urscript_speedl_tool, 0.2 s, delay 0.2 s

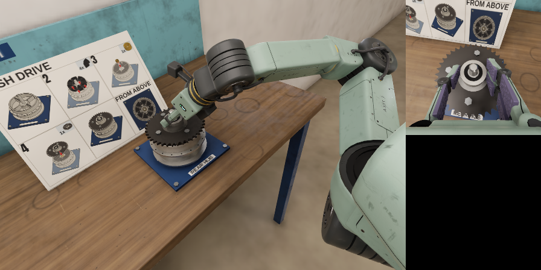R -110 358 471, -56 70 44, 61 -2 79, 49. Base. Camera 492, -7 67 73, 99 10 0

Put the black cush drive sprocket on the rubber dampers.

speedl(in_tool([0.000, 0.000, 0.000, 0.00, 0.00, 0.00]), a=5)
rq_move(123)
set_base([0.000, 0.000, 0.00])
